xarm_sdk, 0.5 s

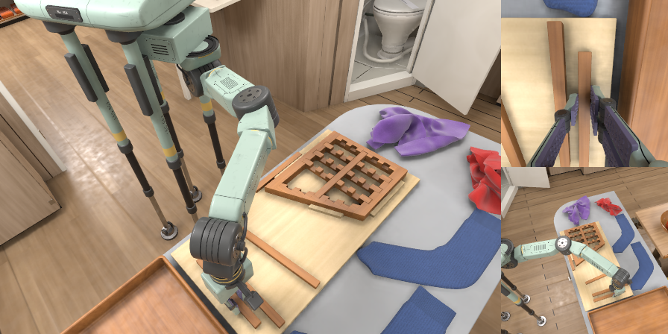R 595 -563 36, 1 -1 -100, -39 -92 0, 17. Camera 783 -760 735, -33 59 -74, 91 41 -9
arm.set_servo_cartesian([595.4, -563.0, 35.9, 179.9, -0.5, -23.1])
arm.set_gripper_position(121)

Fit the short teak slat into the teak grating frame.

arm.set_servo_cartesian([603.7, -541.4, 70.4, 179.7, -0.4, -27.9])
arm.set_gripper_position(0)
